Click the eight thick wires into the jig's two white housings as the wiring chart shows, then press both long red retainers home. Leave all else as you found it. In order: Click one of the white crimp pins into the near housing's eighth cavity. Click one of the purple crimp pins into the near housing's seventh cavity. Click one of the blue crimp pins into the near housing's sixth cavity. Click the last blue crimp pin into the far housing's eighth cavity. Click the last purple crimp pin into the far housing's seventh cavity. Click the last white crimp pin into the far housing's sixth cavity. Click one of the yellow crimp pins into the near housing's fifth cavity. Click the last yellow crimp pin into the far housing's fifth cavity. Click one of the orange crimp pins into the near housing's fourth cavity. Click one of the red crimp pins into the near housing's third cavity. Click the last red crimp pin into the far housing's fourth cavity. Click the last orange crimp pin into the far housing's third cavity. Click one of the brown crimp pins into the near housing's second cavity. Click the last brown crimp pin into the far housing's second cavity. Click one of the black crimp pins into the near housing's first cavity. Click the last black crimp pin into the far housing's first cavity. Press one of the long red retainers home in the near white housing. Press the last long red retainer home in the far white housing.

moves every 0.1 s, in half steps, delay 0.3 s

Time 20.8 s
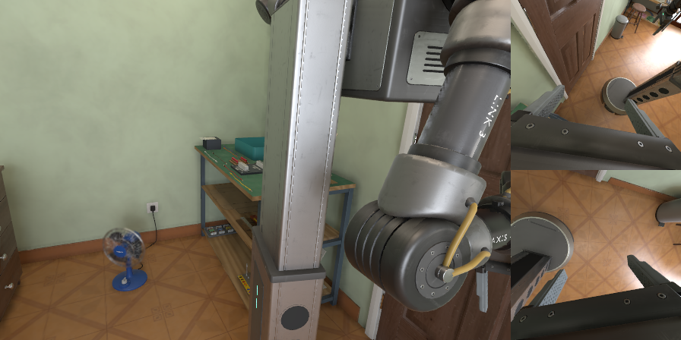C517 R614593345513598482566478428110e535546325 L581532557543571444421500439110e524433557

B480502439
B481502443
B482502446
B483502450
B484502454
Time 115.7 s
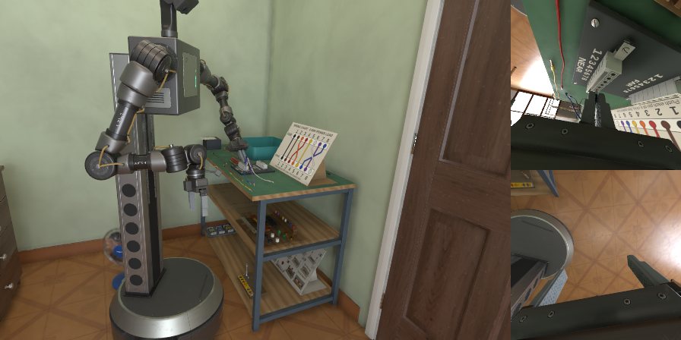C517 R455621500510598480552478418110e377575494 L493610651539572443583499556005e447511725

L502492497500500500500
hold
hold
hold
L500502497500500500500
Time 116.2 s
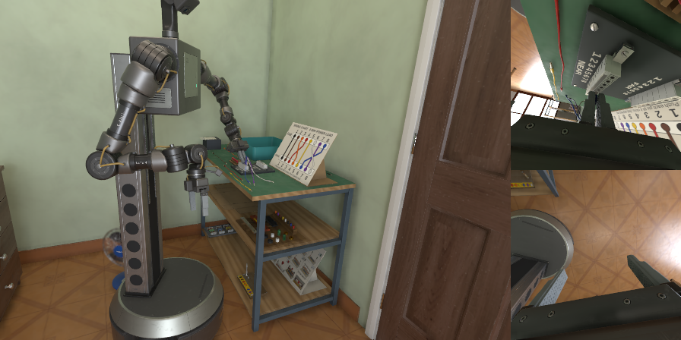C517 R455620500510598480552478418110e377575494 L493611652539573444583500556005e447511725

L498510499
L497514500
L496516502
L497514500500500503500
hold
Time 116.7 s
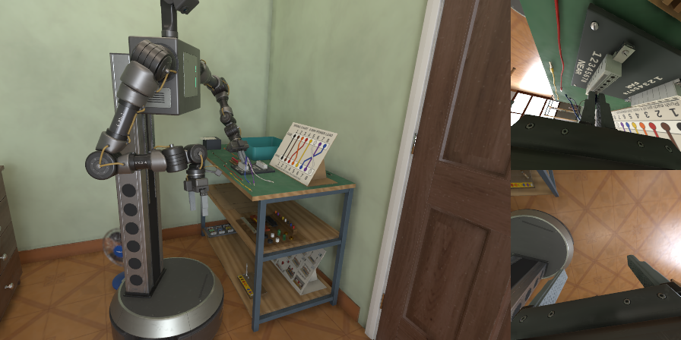C517 R455620500510598480552478418110e377575494 L493612651539573444582499557005e447512725

hold
L495512504
hold
L496512502
hold
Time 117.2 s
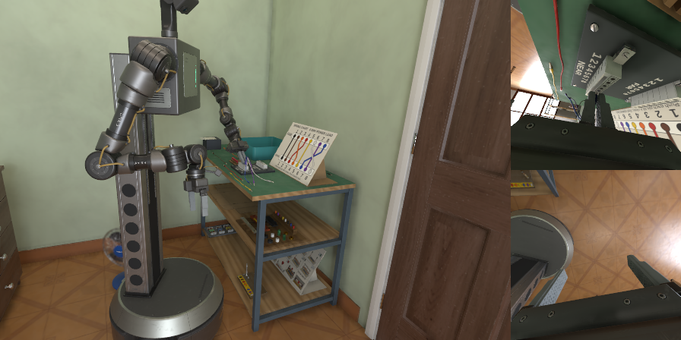C517 R455621500510598480552478418110e377575494 L493612651540572443582500557005e447512725

hold
L498508499
L500502497502500501510
L500502497500500500509
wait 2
L498496503
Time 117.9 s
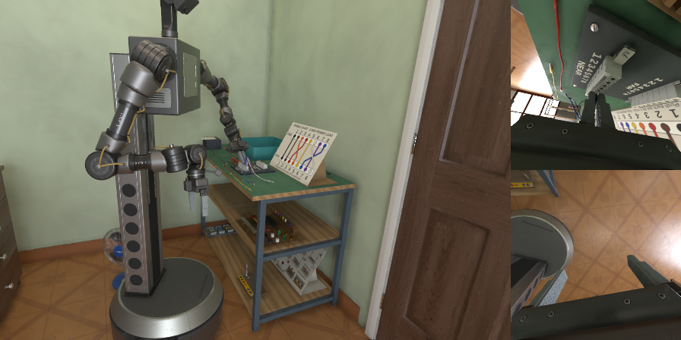C517 R455621500510598480552478418110e377575494 L493612651540572443582500557013e447512725

L488476516
L480448528
L480412525505508493500
L487390508513522485500
L501404478528548468500
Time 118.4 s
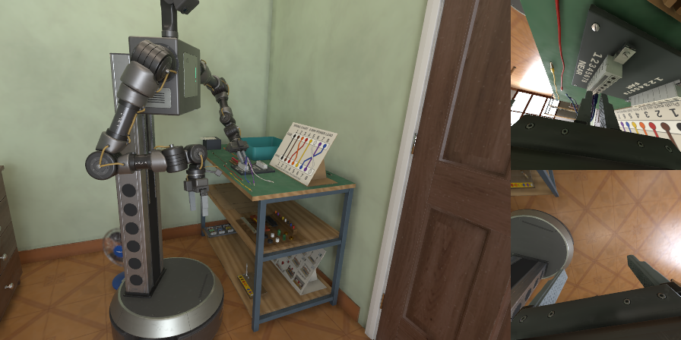C517 R455621500510598480552478418110e377575494 L491609653539572443582500557014e443507727

L514436449542570454503
L523462433548584446500
L524472429548588446500
L522480425548592446500
L518486420547592445500e591530472
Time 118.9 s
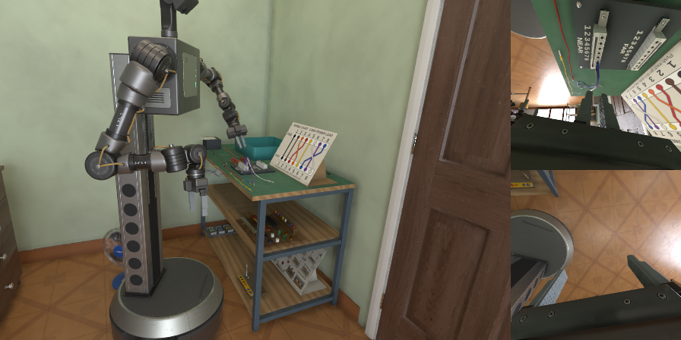C517 R455620500510598480552478418110e377575494 L491588649537575445593469520017e438499729

L515492417545592446500
L514498419544592448500
L512512425543594450503
L512526432543596450500
L506544440542596451500e583542442
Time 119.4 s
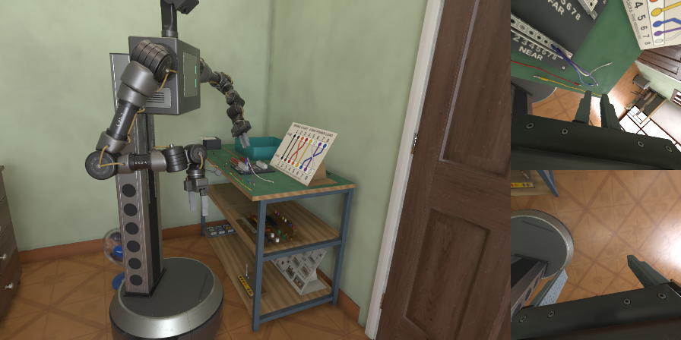C517 R455620500510598480552478418110e377575494 L495584630532580449551440438017e460507721

L502554445539596452500e570542439
L500562451538596453500e555548441
L499562453537596455500
L499566457532586462500
L499566463526572470503
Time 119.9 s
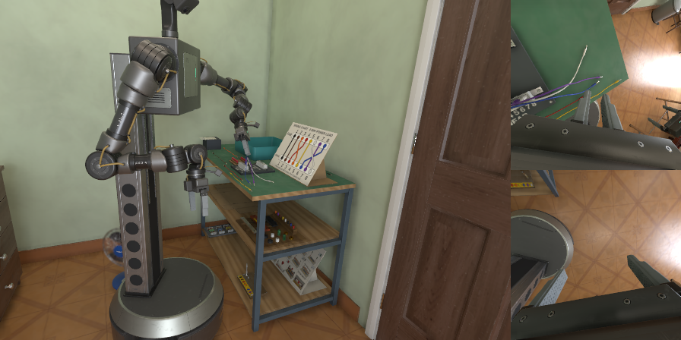C517 R455620500510598480552478418110e377574494 L497594614527585454460467415020e480518706

L501560474516544482500
L503546485506518492500
L502528494501504498500
hold
hold
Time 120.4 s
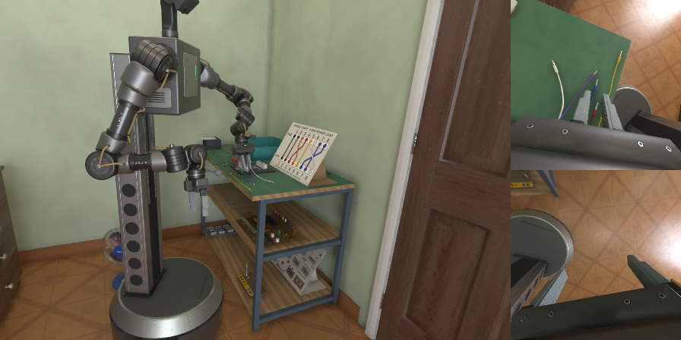C517 R455621500510598480552478418110e377575494 L497610604524588458413500450023e485529696

hold
hold
hold
L503522492487502494500
L508542486476504485500
L508546489479504488500
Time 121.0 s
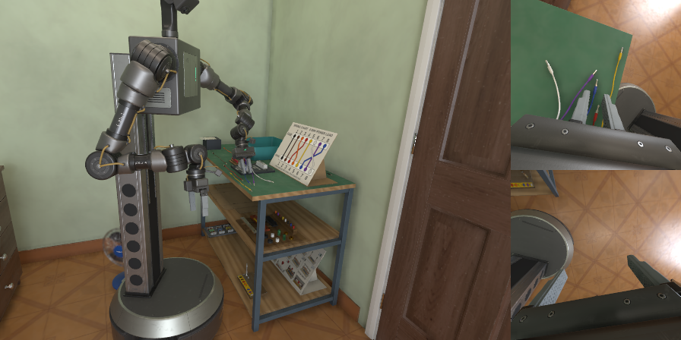C517 R455621500510598480552478418110e377574494 L498612604524588458413500451023e485530695

L510532490487502491500e480526498
L509522487e497516490
L505516489
L502508494
hold
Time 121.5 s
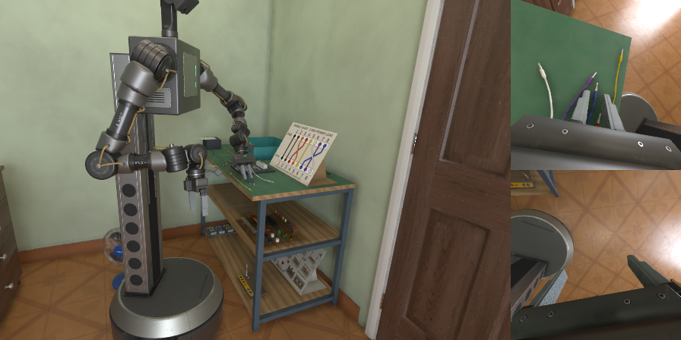C517 R455620500510598480552478418110e377575494 L499620601529580447412500453023e477538697

hold
L500500500500500500477
hold
hold
hold
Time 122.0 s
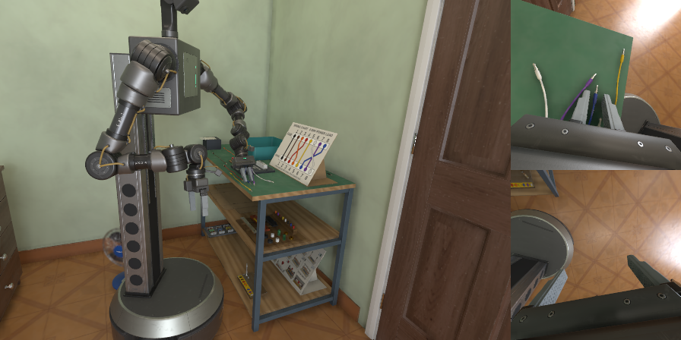C517 R455620500510598480552478418110e377575494 L500622600529579447412500453023e476539696

hold
hold
hold
hold
L500474510495488507500
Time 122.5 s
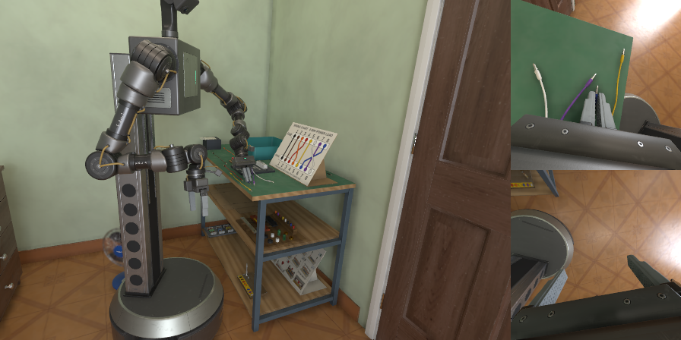C517 R455620500510598480552478418110e377575494 L500622600529579447412500453005e477539696

L500446524490472517500
L500418542480450532500
L500404552471432544500
L498396558468420551500e472422564
L499398560466416554500e469416561
L501406564463416555500e458416559
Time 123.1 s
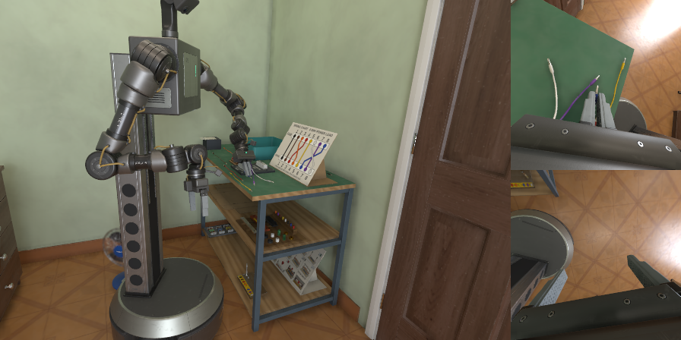C517 R455621500510598480552478418110e377575494 L500610606530579446427482434005e473530705

L506416571463416555500
L512428583463416555500
L521442591462416557500
L529456597462418557500
L535468599461418555500
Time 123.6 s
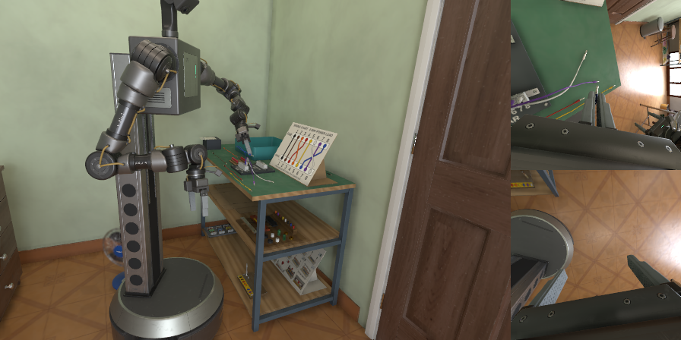C517 R455621500510598480552478418110e377575494 L500586622533577445504441419005e461510720

L542486599461418555500
L546508594461418555500
L552530586461420555500
L550546575461420555500
L537566551459422554500
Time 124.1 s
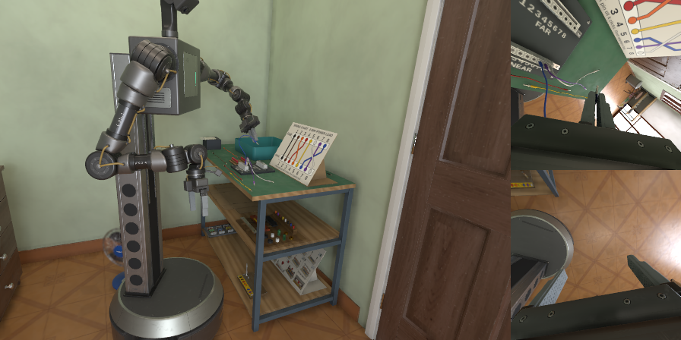C517 R455620500510598480552478418110e377575494 L509578647535575444577443472005e446499728

L526580526461424551500
L516586499470440542500e536540484
L513578482479458529500e541542480
L511560481490476515500
L505542489
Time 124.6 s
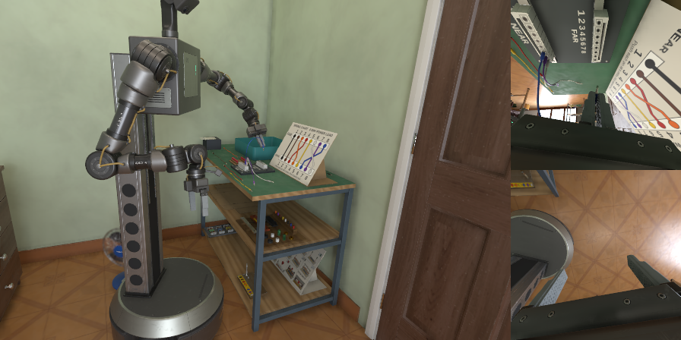C517 R455620500510598480552478418110e377575494 L518593660538573443589488544005e450505726

L501522496
hold
hold
hold
hold
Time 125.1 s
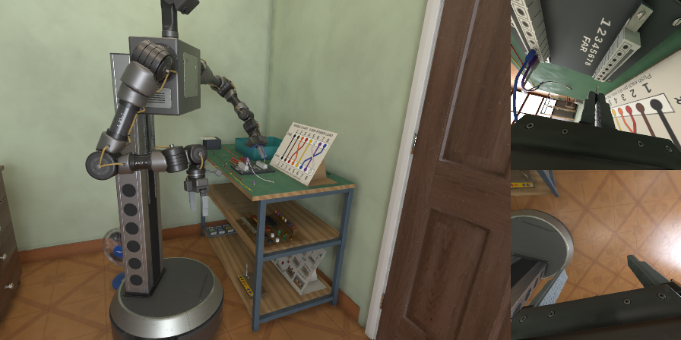C517 R455620500510598480552478418110e377575494 L520605657539573444582500557005e455511723

L502504501
L502508501499502502500
L500512500
L501512498
L500512500
L500510500
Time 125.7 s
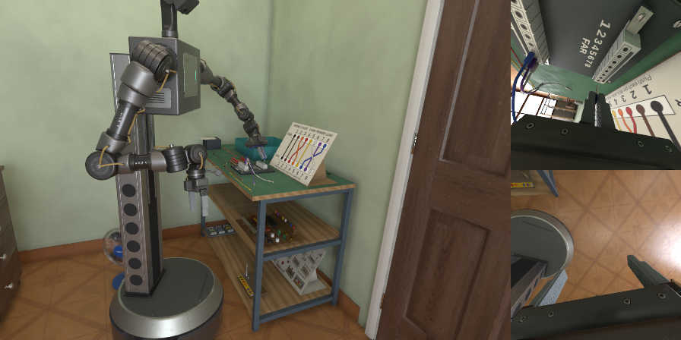C517 R455620500510598480552478418110e377575494 L520606657538573443583500556005e455512722

L500510500
L501508498
hold
L500502500
hold
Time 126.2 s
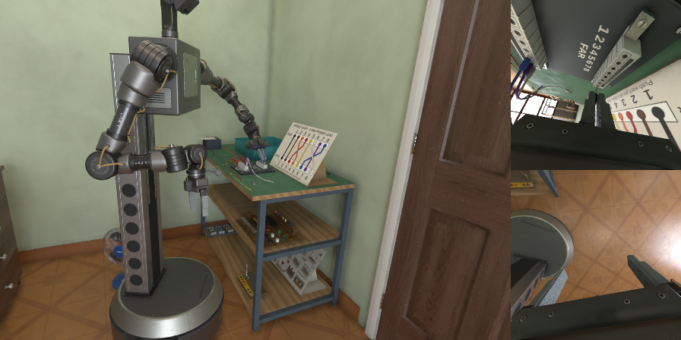C517 R455620500510598480552478418110e377575494 L520609657538573443583500556005e456514721

hold
L500504500
L500508500
L500512500
L499514502
L499514502
L498516503
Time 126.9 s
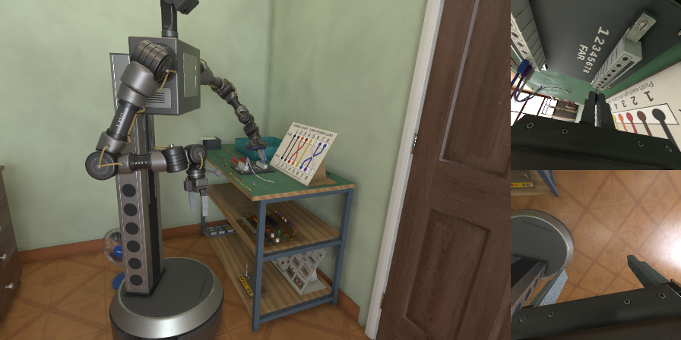C517 R455620500510598480552478418110e377575494 L520609657538573443583500556005e456514721

L498518503
L497520505
hold
L497512505
hold
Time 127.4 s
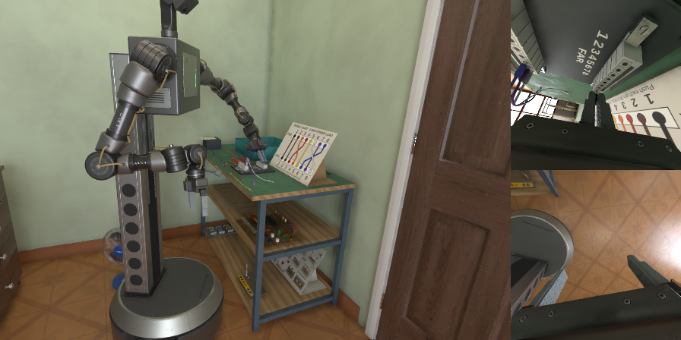C517 R455621500510598480552478418110e377575494 L520611657539572443583500556005e457516721

hold
hold
L499506502
L500502500499500502510
L500500500500500500509
L500500500500500500500
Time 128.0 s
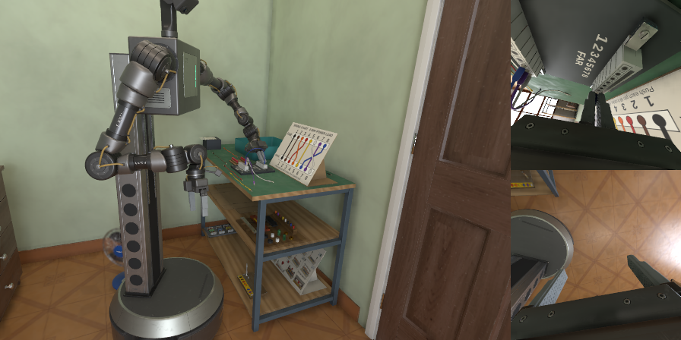C517 R455621500510598480552478418110e377575494 L520612657539572442583500556005e456516721

hold
L499494504
L491476530494502501500
L480452559490502500500
L477418570490504497500
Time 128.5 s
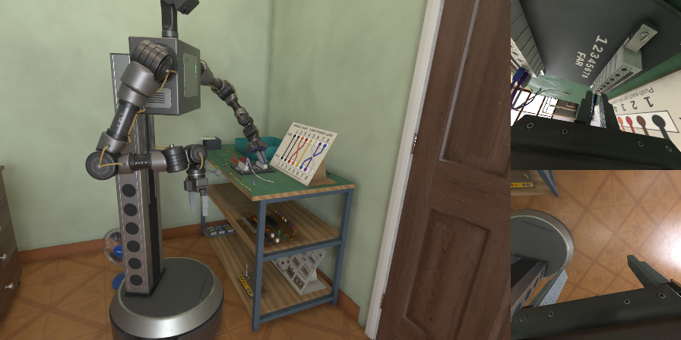C517 R455620500510598480552478418110e377575494 L520612657539572442583501556014e456515721

L481392558490510493500
L490374535500524483500
L498372513511536474500
L503370495521546463500
L505370486525552459500
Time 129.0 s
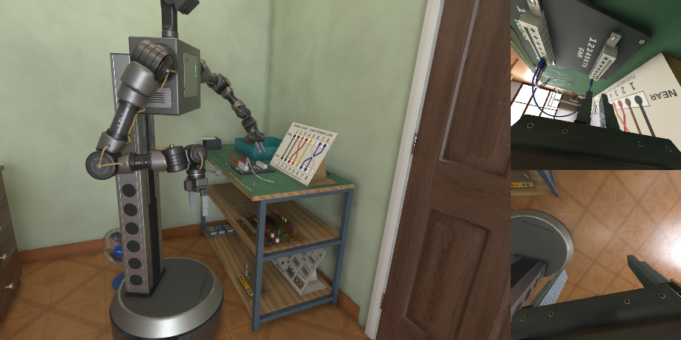C517 R455620500510598480552478418110e377575494 L516594671538566436586502552014e443501728

L505370476527556455500
L505370469530556455503
L507368459532558454500
L508370447534560456500
L506386426534562456500
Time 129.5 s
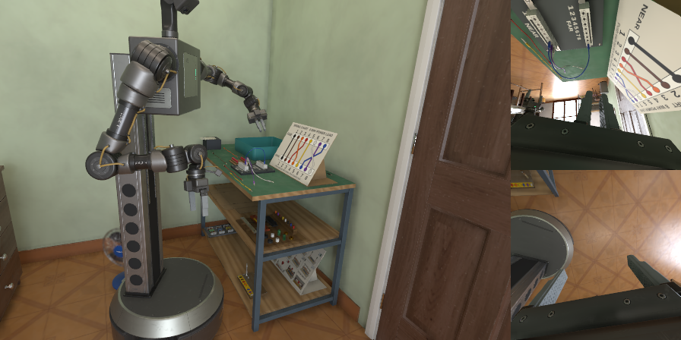C517 R455620500510598480552478418110e377575494 L517561668533567434593465510014e435491730

L501406405535564454500e575486485
Re500498497 L495436383537566455500e599482475
L490462370537566458500
L487500366535568461500
L487530373534568463503
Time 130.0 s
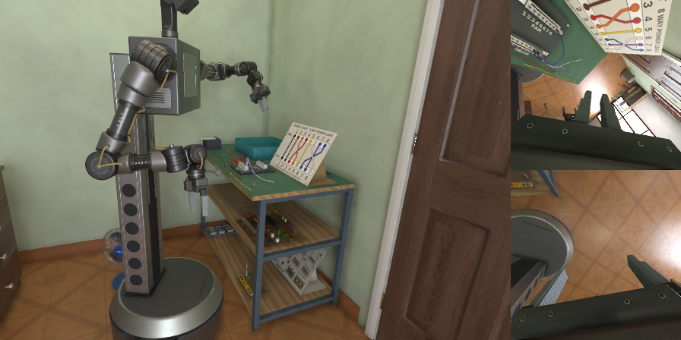C517 R455620500510598480552478418110e377574493 L517533651528574439562438453017e449488727

L488570389531572463500
L491596410531574463500
L491616430529574466500
L491624444528574468500e570560432
L490628456525576471500e553566439
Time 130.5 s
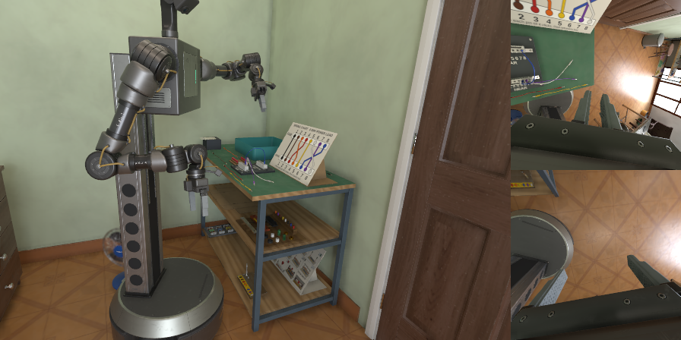C517 R455621500510598480552478418110e377575494 L514539621521583448499447415020e481490711

L487630459524578470500e542574441
L485632462521580473500e532580444
L483630468519580474500e520578451
L481630474516580474500
L479626478513578478500
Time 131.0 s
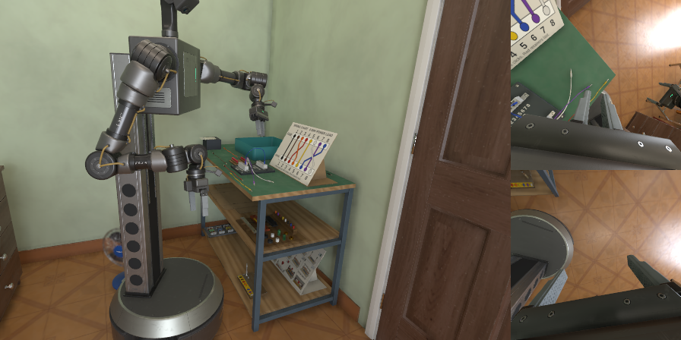C517 R455621500510598480552478418110e377575494 L512571607512590457433476430020e495508695

L482614484510568483500
L485598490506552487500
L492574494503530492500
L496552495
L500528497501502498500
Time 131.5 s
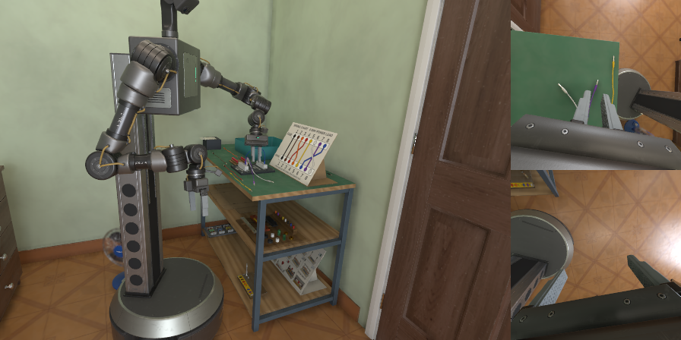C517 R455620500510598480552478418110e377575494 L507601601503593463401497485020e496525685

hold
hold
hold
L497522493482494497504
L498544489468492497500
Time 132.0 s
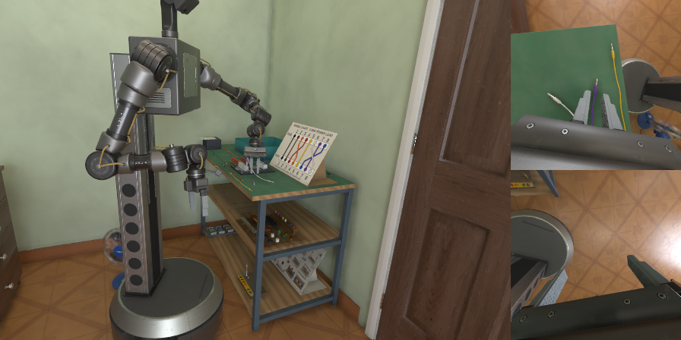C517 R455621500510598480552478418110e377575494 L506611600502593464400500494020e495529683

L499550492471492496500
L501538491482496497500
L501526488
L503518490498498499476
hold
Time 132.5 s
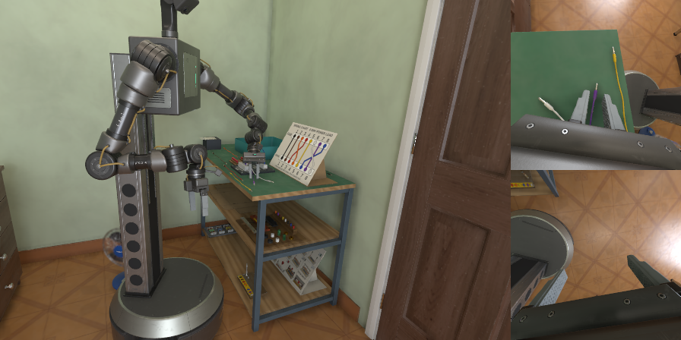C517 R455620501510598480552478418110e377575494 L506619598505586449401500490024e486537689

L498504499
hold
L500500500
hold
hold
